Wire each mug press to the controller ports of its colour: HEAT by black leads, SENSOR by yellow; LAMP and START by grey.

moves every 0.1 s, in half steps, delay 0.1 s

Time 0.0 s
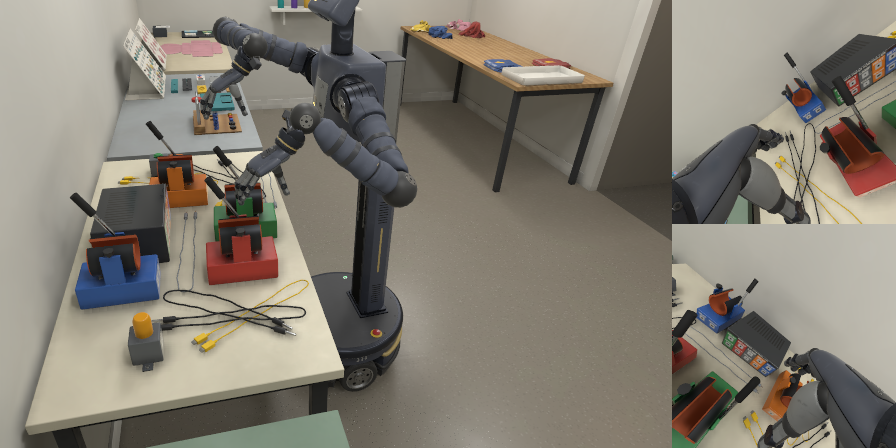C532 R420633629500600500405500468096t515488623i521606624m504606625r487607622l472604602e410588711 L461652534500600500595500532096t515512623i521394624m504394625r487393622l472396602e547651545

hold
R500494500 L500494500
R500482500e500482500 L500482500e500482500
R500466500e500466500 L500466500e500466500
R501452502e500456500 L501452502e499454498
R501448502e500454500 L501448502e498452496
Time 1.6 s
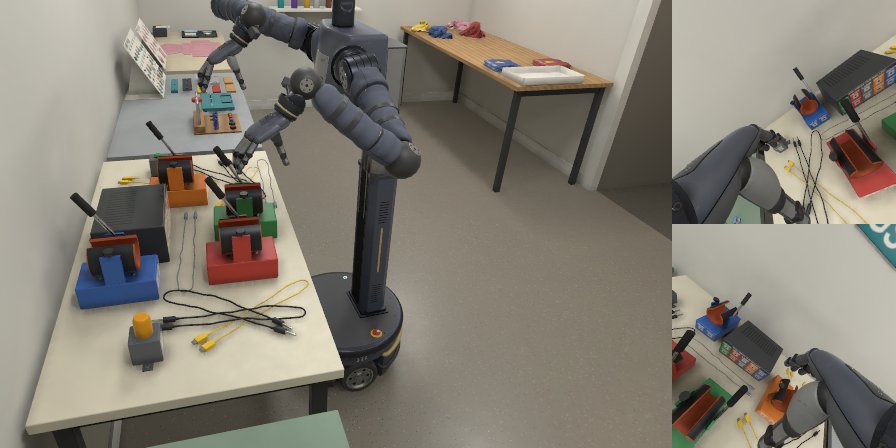C532 R420613629500600500405500468096t515488623i521606624m504606625r487607622l472604602e410568711 L461631534500600500595500532096t515512623i521394624m504394625r487393622l472396602e547630545

hold
Lr500501500
L500500500i501500500m501500500r500518501l500505503
Li502500500r501547490l503533506
Lm502500500r502563461l507560489
Li502500500r502545449l507558460
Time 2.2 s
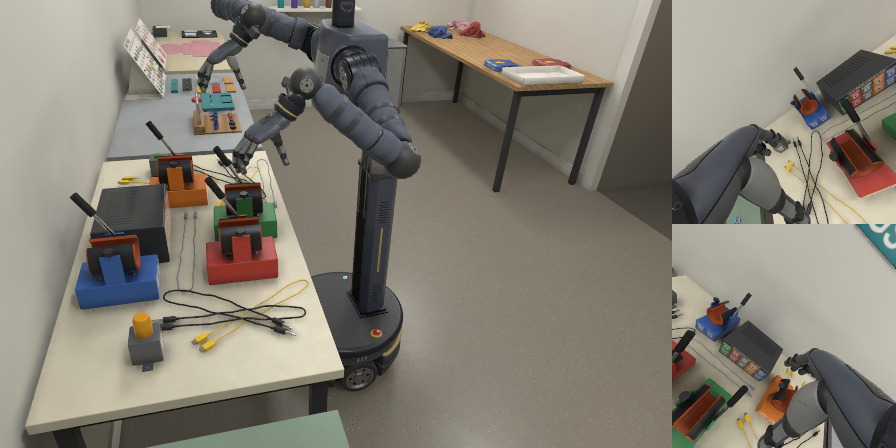C532 R420613629500600500405500468096t515488623i521606624m504606625r487607622l472604602e410568711 L461631534500600500595500532096t515512623i522395624m505394625r488415622l472405607e547630545

Lr501518457l502530454
Lr501502480l501506472
Ll500499489
Lr500500498l501500496
Rr500499500 Ll500499497
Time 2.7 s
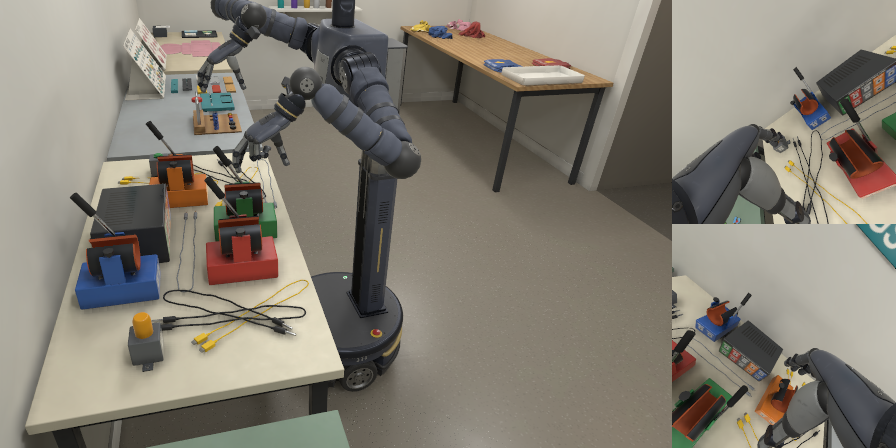C532 R420613629500600500405500468096t515488623i521606624m504606625r487607622l472604602e410568711 L461631534500600500595500532096t515512623i524395624m506394625r490460568l478461563e547630545

Ri501500500m501500500r500482501l500495503 Lr500500499l501500498
Ri502500500r501452490l503467506
Rm502500500r502437461l507440489
Ri502500500r502456449l507442460
Rr501482459l502470454
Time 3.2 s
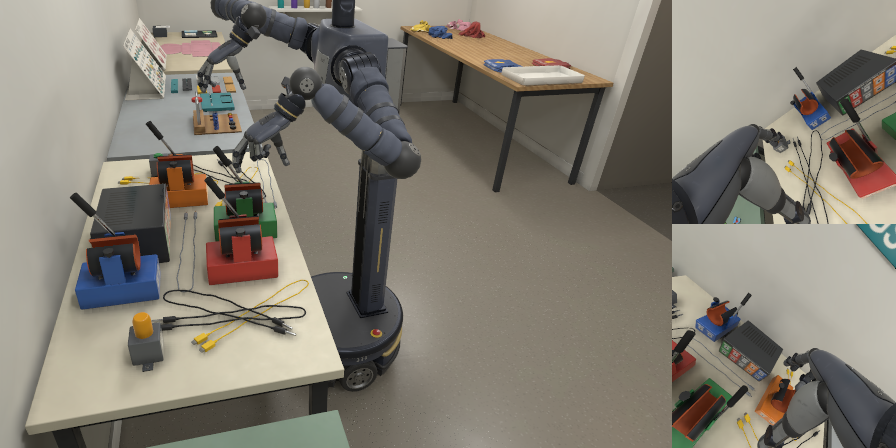C532 R420613629500600500405500468096t515488623i523605624m505606625r489547598l477556602e410568711 L461631534500600500595500532096t515512623i524395624m506394625r490460566l479461560e547630545

Rr501497483l500494469
Rr501499496l501501489
Rr500500496l501500496
Rr500501496
R496498495498498501500r500500498
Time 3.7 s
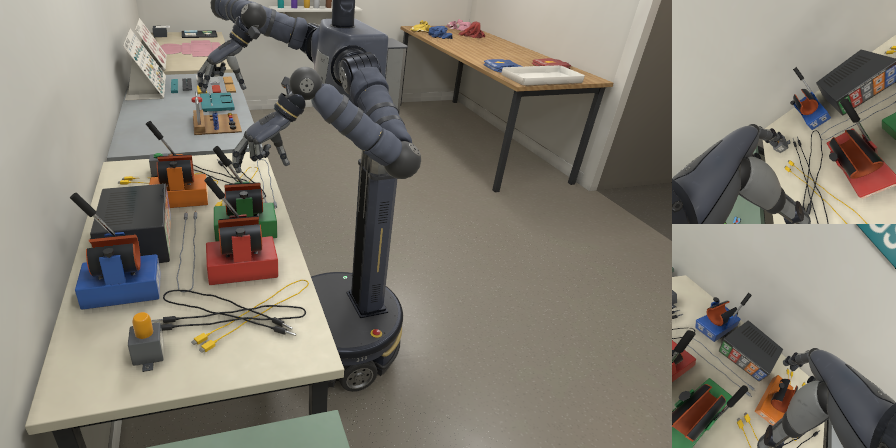C532 R420613629500600500405500468096t515488623i524605624m506606625r490540568l479539560e410568711 L461631534500600500595500532096t515512623i524395624m506394625r490460566l479461560e547630545

R491498489494494502500r500500499
R485496485493490505500r500500499
R479494481492486508500e498500512
R474490474489482509500e499498513
R470488472488478512500e498500516
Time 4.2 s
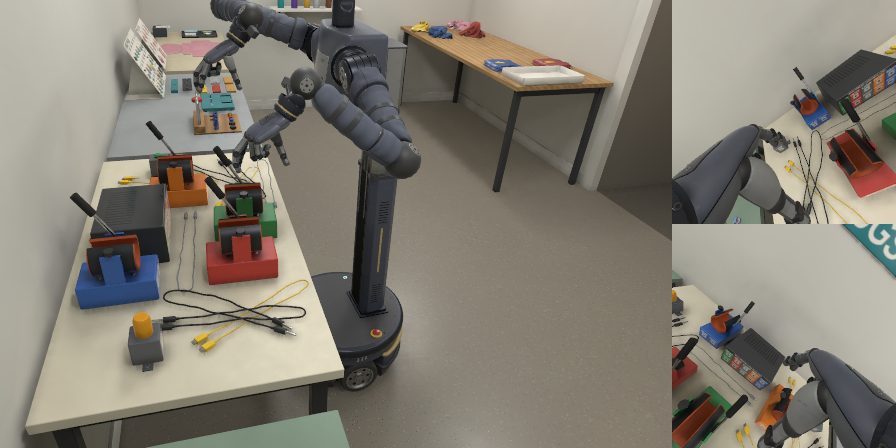C532 R417612626497600496408495462096t515488623i524605624m506606625r490540566l479539560e409568712 L461631534500600500595500532096t515512623i524395624m506394625r490460566l479461560e547630545

R465484469487476516500e497502519
R459480466485472522500e496504521
R454476465485468526500e495506524
R453472466488464532500e496506526
R452468469488462538500e497506528
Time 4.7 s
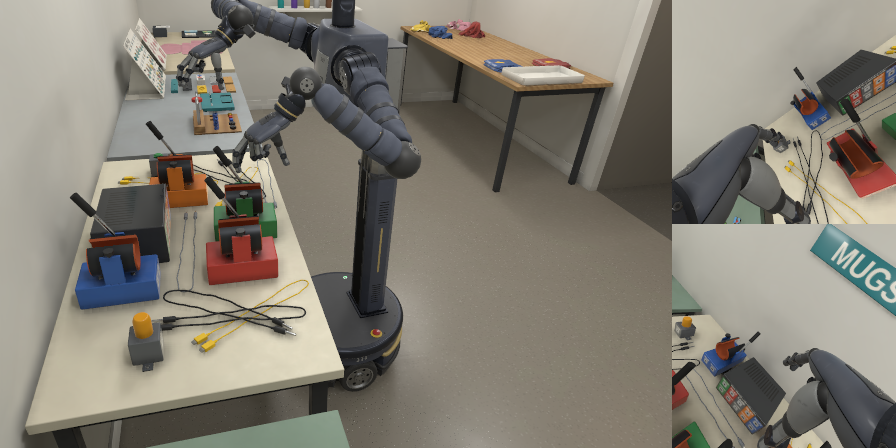C532 R407607616483597481422475442096t515488623i524605624m506606625r490540566l479539560e408569717 L461631534500600500595500532096t515512623i524395624m506394625r490460566l479461560e547630545

R451464471490460542500e498506529
R452462475493458549500e498506531
R454460479494456557500e497508534
R457462486497456563500e498510536
R462466493500454565500
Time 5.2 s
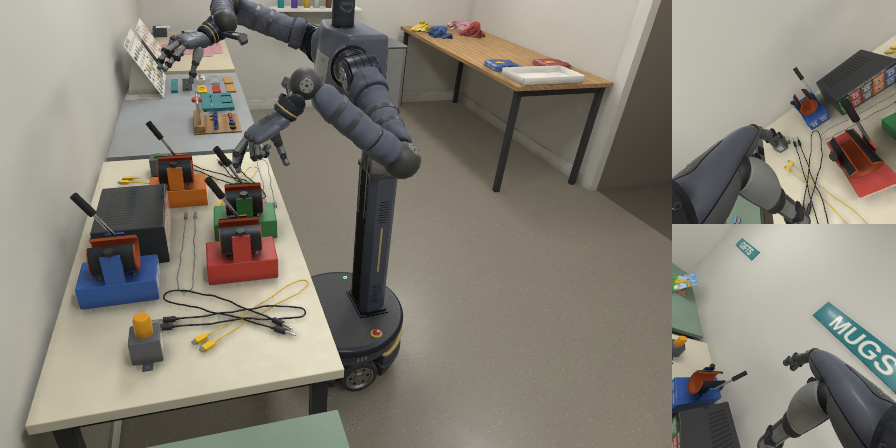C532 R392597608455581463466446423096t515488623i524605624m506606625r490540566l479539560e408570725 L461631534500600500595500532096t515512623i524395624m506394625r490460566l479461560e547630545

R470472500506454569500
R475478507509454577500
R482486514513454580500
R487498525516454582500
R489506535519454588500
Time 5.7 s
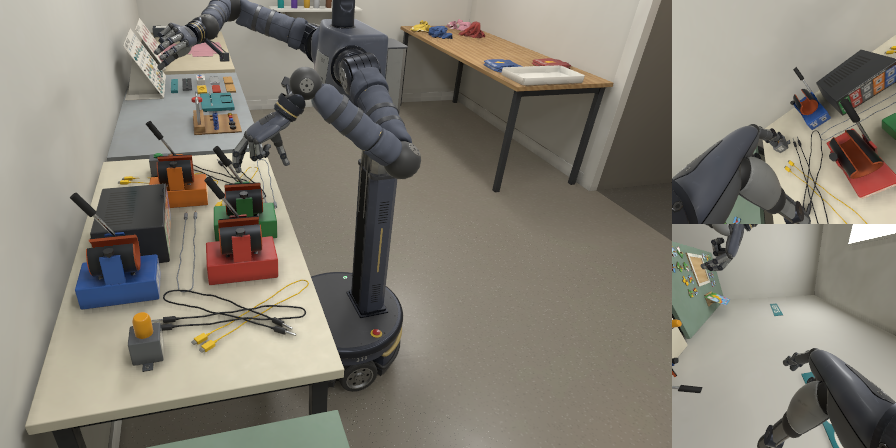C532 R384588607432545442538454420096t515488623i524605624m506606625r490540566l479539560e408572735 L461631534500600500595500532096t515512623i524395624m506394625r490460566l479461560e547630545

R491518550523454593500
R490526563527454593500
R491536576530452594500
R492548586533452590500
R492562597536452587500
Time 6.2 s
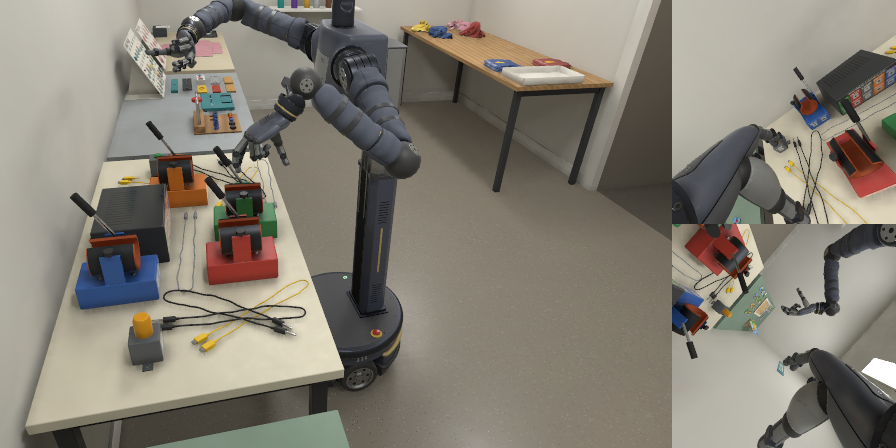C532 R381592621443503418580526445096t515488623i524605624m506606625r490540566l479539560e411575749 L461631534500600500595500532096t515512623i524395624m506394625r490460566l479461560e547630545

R492570606537450580500
R491578615542450571500
R492582623543450564500
R493584629545450554500
R495582633545452544500
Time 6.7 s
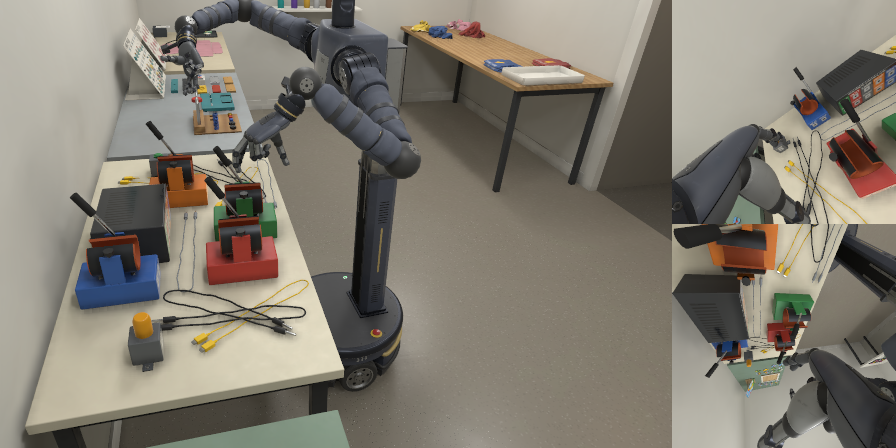C532 R381615654489511401545589505096t515488623i524605624m506606625r490540566l479539560e419578767 L461631534500600500595500532096t515512623i524395624m506394625r490460566l479461560e547630545

R495576635544454536500
R498568636544456527500
R502560634544460520500
R506552628540464513500
R509542621536466508500
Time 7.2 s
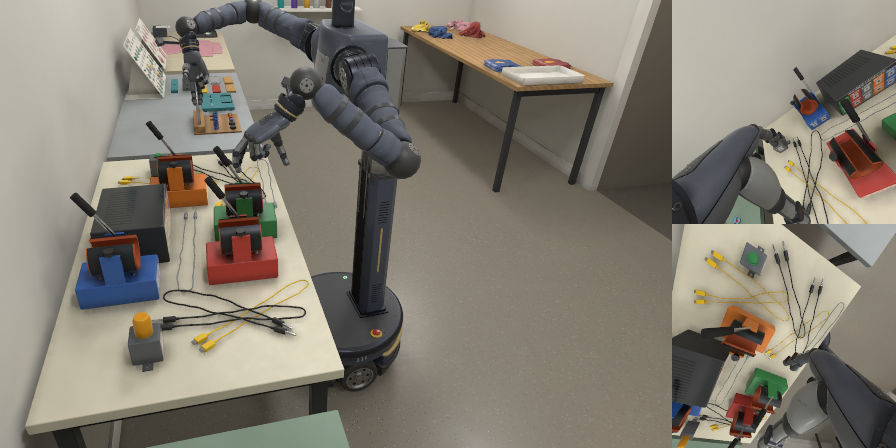C532 R381634687517547413511587549096t515488623i524605624m506606625r490540566l479539560e425581776 L461631534500600500595500532096t515512623i524395624m506394625r490460566l479461560e547630545

R511534611534470503500
R513526599530474500500
R512520584525480498500
R511514570520484496500
R509508555517486495500
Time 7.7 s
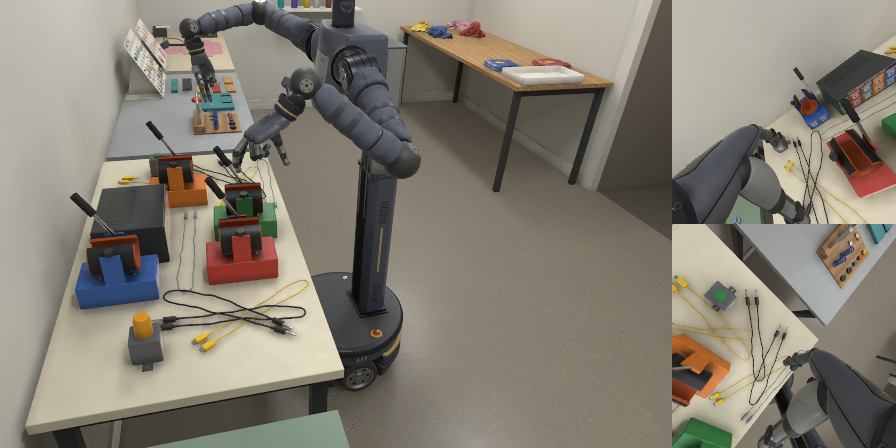C532 R385644718536569437493569572096t515488623i524605624m506606625r490540566l479539560e430583782 L461631534500600500595500532096t515512623i524395624m506394625r490460566l479461560e547630545

R508506543514490496500
R505504526508494499500
R505502511
R502500504
hold
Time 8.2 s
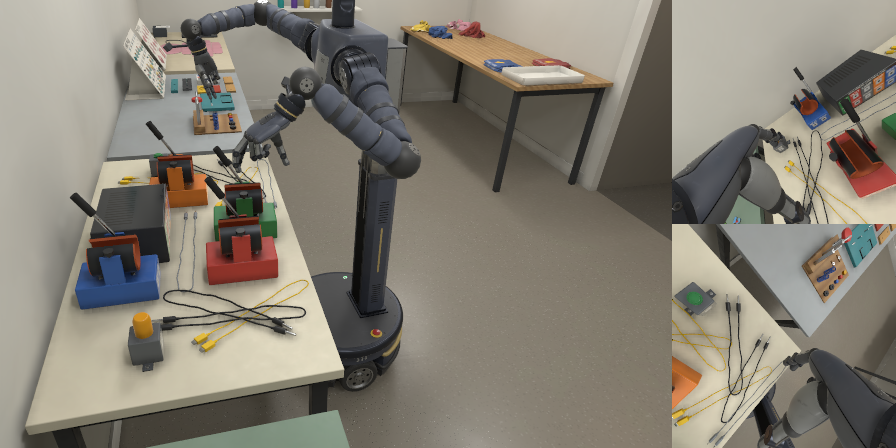C532 R387645728542574448488562578096t515488623i524605624m506606625r490540566l479539560e432584784 L461631534500600500595500532096t515512623i524395624m506394625r490460566l479461560e547630545

hold
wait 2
L496498502
L492498501498502501500
L487498501497504503500
L481498502495506504500
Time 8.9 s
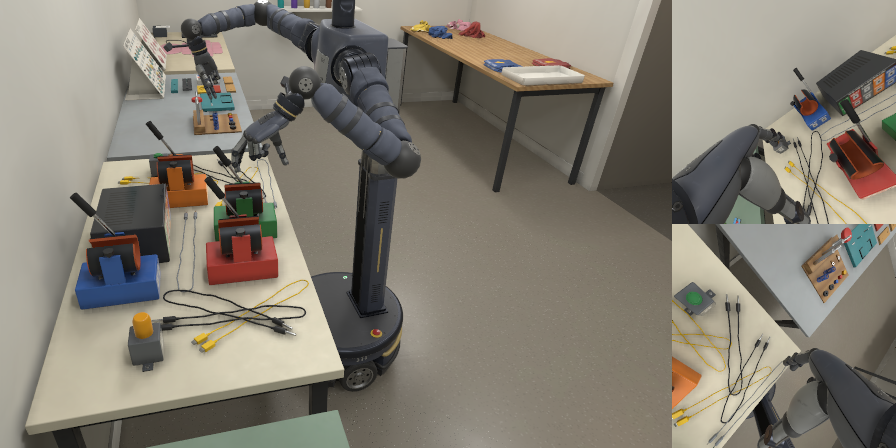C532 R387645728542574448488562578096t515488623i524605624m506606625r490540566l479539560e432584784 L460631534500600500595500531096t515512623i524395624m506394625r490460566l479461560e547629545

L476496504492508506500
L469494505491510508500e488498497
L464492507491510508500e484498494
L459492507489512509500e483494492
L456492508487514510500e485492491
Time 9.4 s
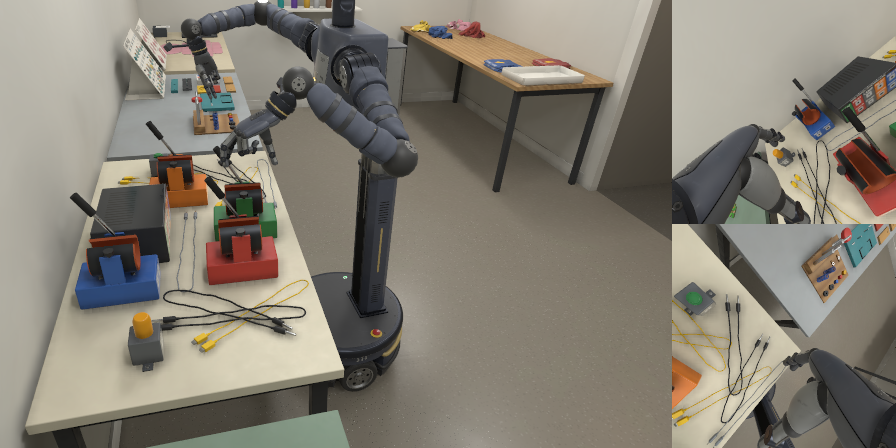C532 R387645728542574448488562578096t515488623i524605624m506606625r490540566l479539560e432584784 L451629535493599492597509522096t515512623i524395624m506394625r490460566l479461560e544627543

L454488509486516513500
L451488513484516513500
L448488516482518514500
L446486517480520515500e481488491
L446484517479520516500e481488491
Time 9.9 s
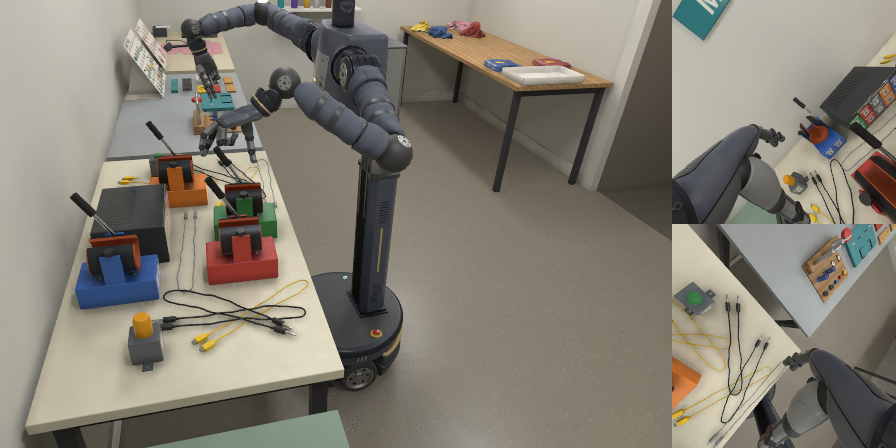C532 R387645728542574448488562578096t515488623i524605624m506606625r490540566l479539560e432584784 L439626538481596481598520507096t515512623i524395624m506394625r490460566l479461560e541623540

L445482519477522517500e481484491
L446482521477522518500e485480491
L449482522476524519500e490476491
L451484523473526518500e492474491
L455484526471526519500e490470491
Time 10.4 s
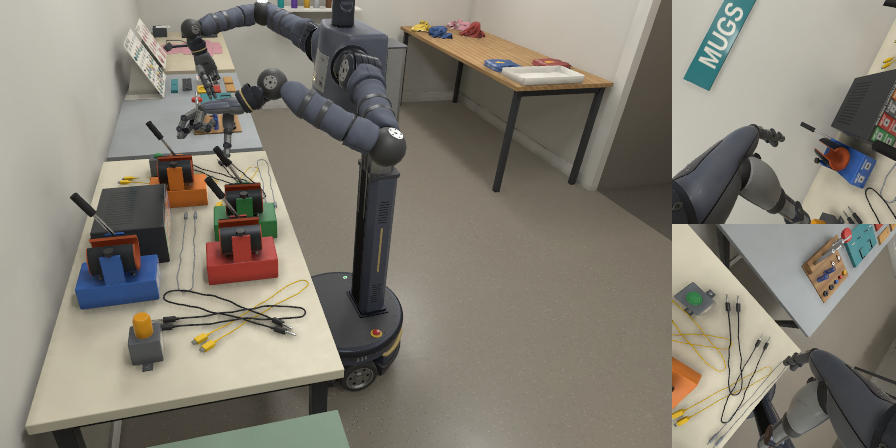C532 R387645728542574448488562578096t515488623i524605624m506606625r490540566l479539560e432584784 L424622542462586466592533481096t515512623i524395624m506394625r490460566l479461560e536618538

L459482526471526519500e494470492
L464482527471526519500e499466492
L468484527470528522500e504466494
L477484527468528522500e505462496
L483486527468528521500e511464495
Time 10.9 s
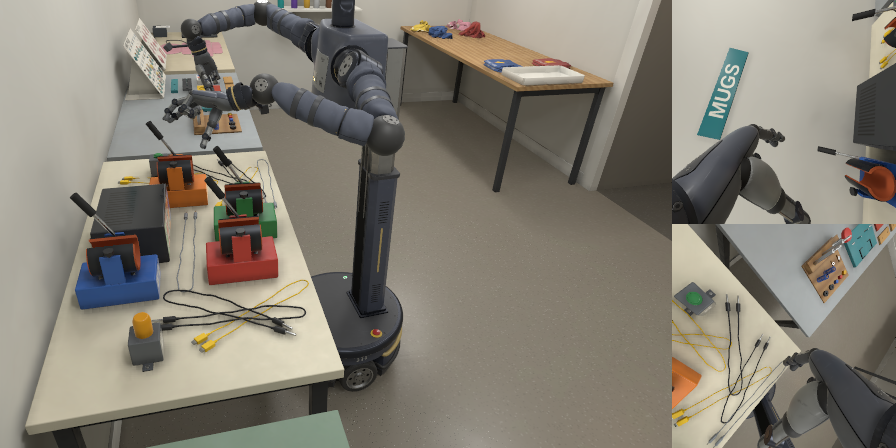C532 R387645728542574447488562578096t515488623i524605624m506606625r490540566l479539560e432584784 L412616549439566457577539450096t515512623i524395624m506394625r490460566l479461560e534610535

L491488526469528520500e510466498
L497492523470530522500e517466499
L505494522470528522500e520470500
L513496520472528521500e522474501
L522500521475528522500e527476506
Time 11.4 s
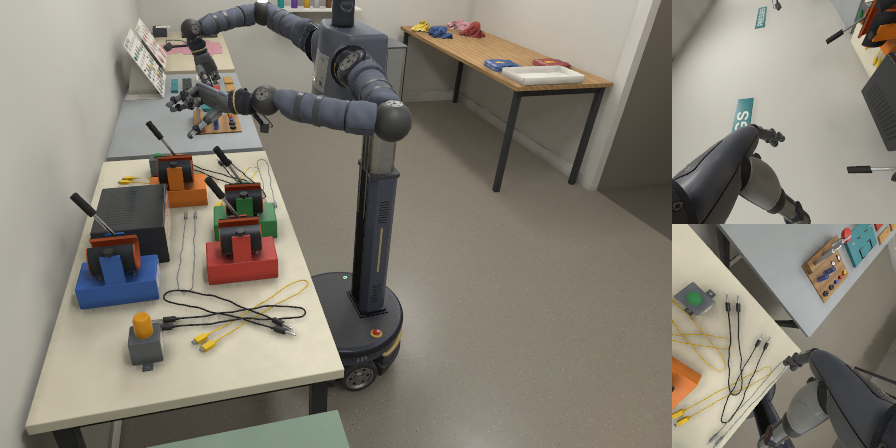C532 R387645728542574447488562578096t515488623i524605624m506606625r490540566l479539560e432584784 L409612556417539460553532422096t515512623i524395624m506394625r490460566l479461560e538601535

L529502518477526523500
L535504520477526523500
Re498500501 L537502521475528524500e529490507
Re498500501 L540500526473530529500e526500509
L540494537464536537500e517504504
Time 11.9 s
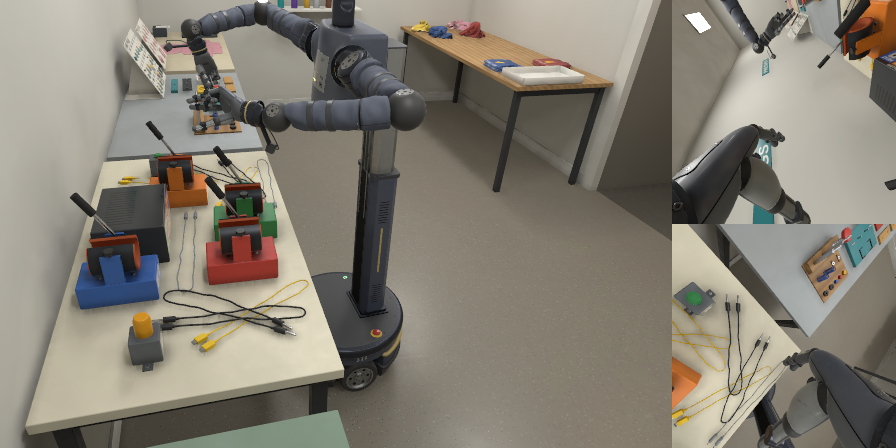C532 R387646728542574447488562578096t515488623i524605624m506606625r490540566l479539560e432584784 L417611563403509479522518404096t515512623i524395624m506394625r490460566l479461560e547595537

Re498500501 L538496551449546544500e500508500
L532506563439552546500
L526512565436554543500
L524526560435552537500e462506488
Re499506498 L521536550437550532500e458504488
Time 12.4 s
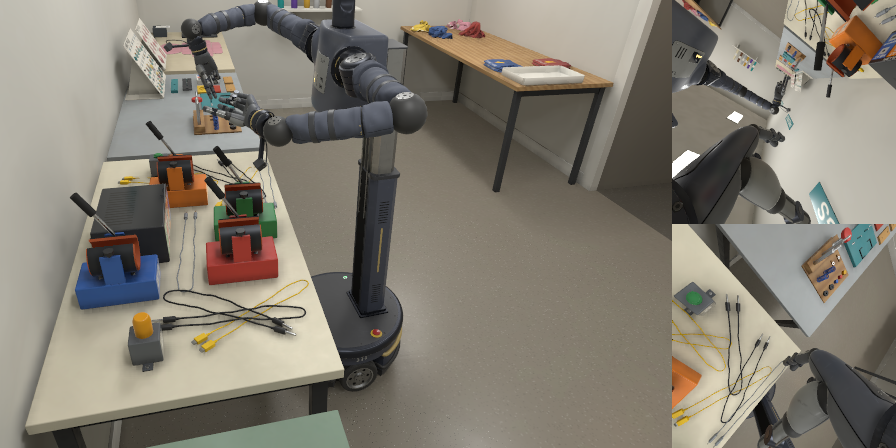C532 R387645728542574447488562578096t515488623i524605624m506606625r490540566l479539560e432584784 L426610577406474522484475404096t515512623i524395624m506394625r490460566l479461560e545597537

Re500508500 L523546538438550527500e454496489
Re503504501 L522552525439550524500e455492491
L522556510441548519500e459492492
L521558498443544514500e461492495
Re500500500 L520558485444542511500e463486496
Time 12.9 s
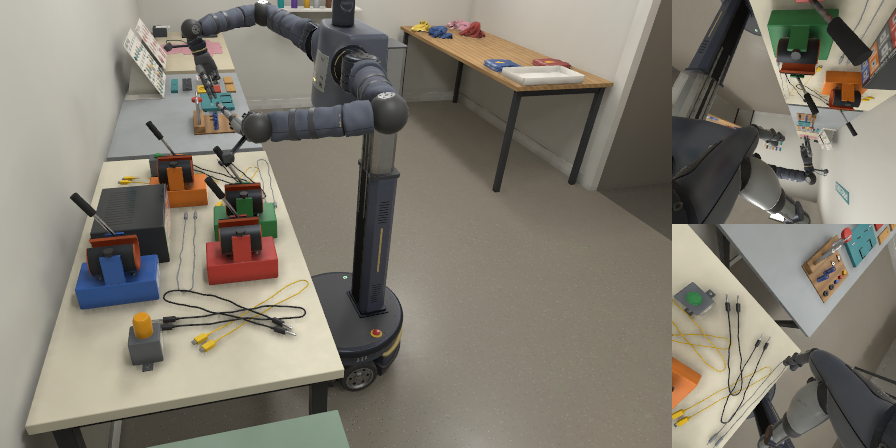C532 R387646728542574448488562578096t515488623i524605624m506606625r490540566l479539560e432584784 L434623588436482575461423448096t515512623i524395624m506394625r490460566l479461560e534596534

L519554472445540509500e464484498
L516548462447538503500e469482498
L515542454450534500500e467482499
L513536449454532498500e470482500
L511530445455528498500e472480501
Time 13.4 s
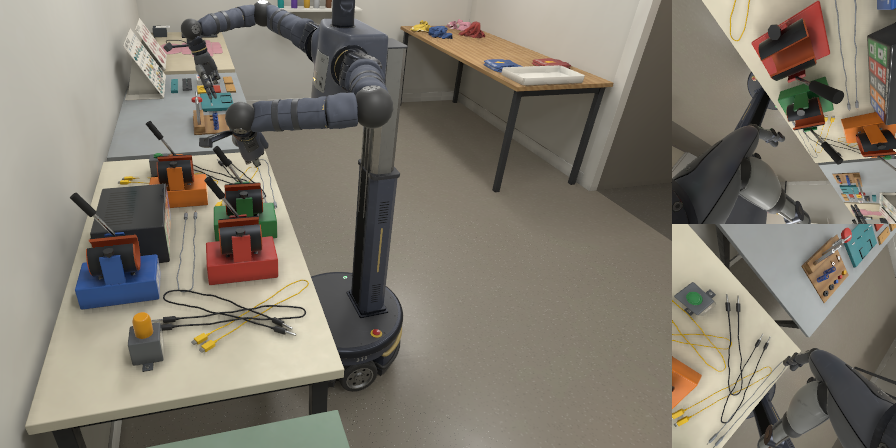C532 R387645728542574447488562578096t515488623i524605624m506606625r490540566l479539560e432584784 L440639580468521592458409507096t515512623i524395624m506394625r490460566l479461560e525592533

L510522443458524494500
L508514444462520493500
L506510447465518494500
L505504450469516494500
L504500455473514494500
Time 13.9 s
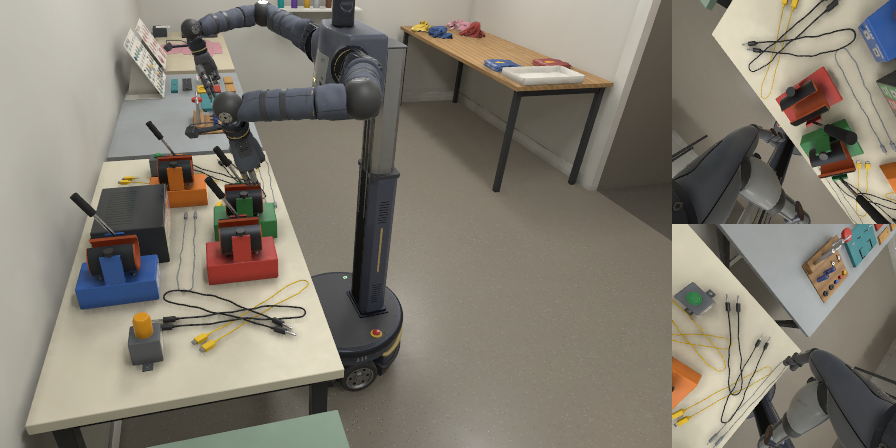C532 R387645728542574447488562578096t515488623i524605624m506606625r490540566l479539560e432585784 L444646565490556583460422548096t515512623i524395624m506394625r490460566l479461560e518588534

L504498459476510495500
L505498465481508495500e488482503
L503496472483506496500e494484502
L503496481488504497500
L502498488492502497500
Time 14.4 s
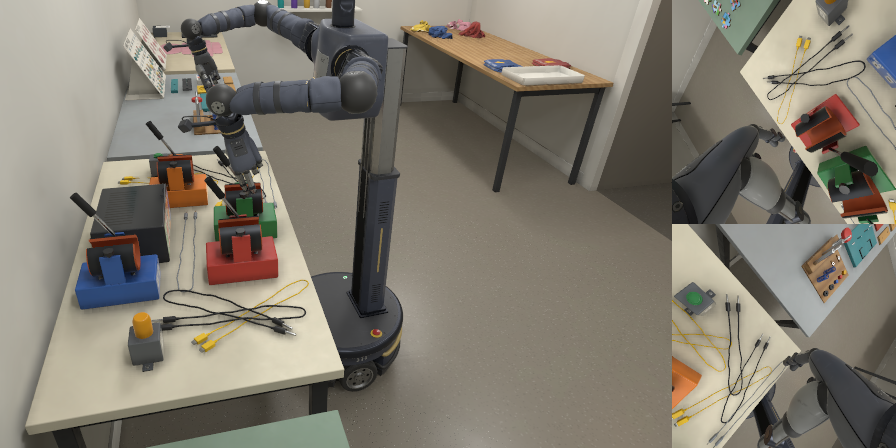C532 R387645728542574447488562578096t515488623i524605624m506606625r490540566l479539560e432584784 L445646554501572570462436567096t515512623i524395624m506394625r490460566l479461560e516584534

L499498494
hold
hold
R502500499502500499500t500507501i500489501m500492500 Lt500493501i500511501m500507500
R500502500t500512501i500485501m500488500 Lt500488501i500515501m500512500
R500502500t500512501i500487500m500488500 Lt500488501i500513500m500512500
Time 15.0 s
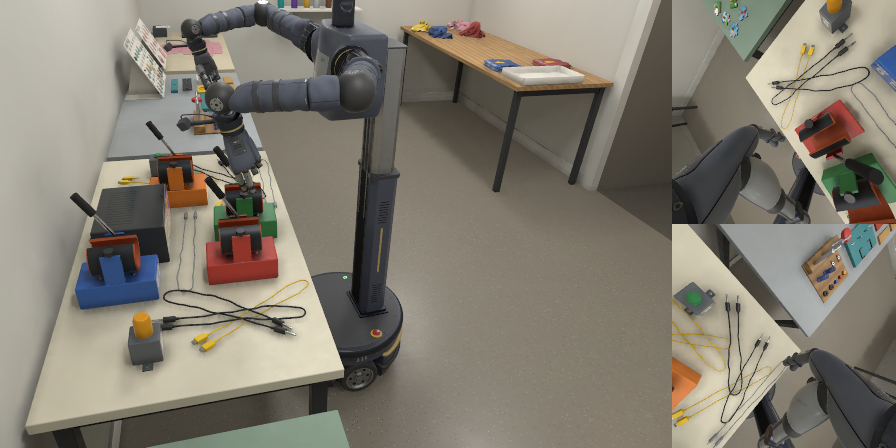C532 R387645728542574448489561578096t515489623i524603625m506605625r490540566l479539560e432584784 L445645552502574567462438569096t515511623i524397625m506395625r490460566l479461560e515584534

Rt500513500i500489500m500488500 Lt500487500i500511500m500512500
Rt500512500i500488500m500488500 Lt500488500i500512500m500512500
Rt500513500i500487500m500488500 Lt500487500i500513500m500512500
Rt500512500i500488500m500488500 Lt500488500i500512500m500512500 B499500501
Rt500511500i500488500m500488500 Lt500489500i500511500m500512500 B495500508
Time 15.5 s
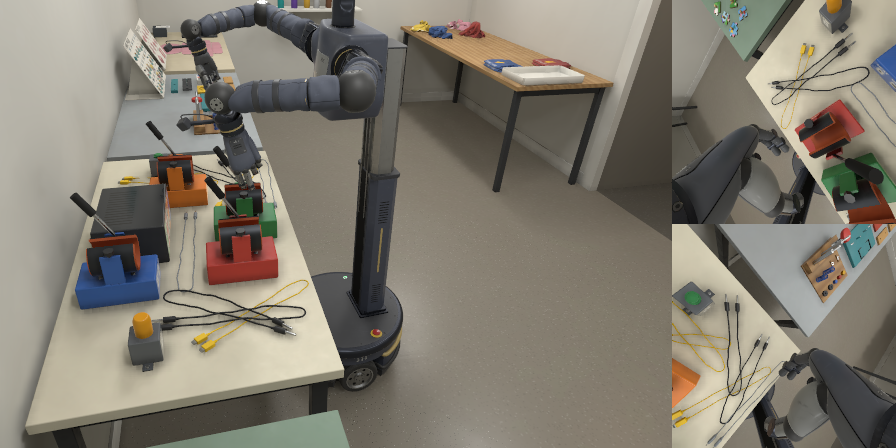C532 R387646728542574448489561578054t515511624i524578625m506583625r490540566l479539560e432584784 L445645552502574567462438569054t515489624i524422625m506417625r490460566l479461560e515584534

Rt500510500i500495500m500488500 Lt500490500i500505500m500512500 B486500520
R504498498t500509500i500495500m500495500 L506500499t500492500i500504500m500505500 B476499536
Rt500503500m500495500 L513498499t500497500m500504500 B467499550
R510494498t500503500 L514496498t500501500i500501500m500501500 B460498560
Rt501508498i499495499m500494498r500500499l500500499 Lt501493498i499505499m500506498r500500499l500499499 B455497567
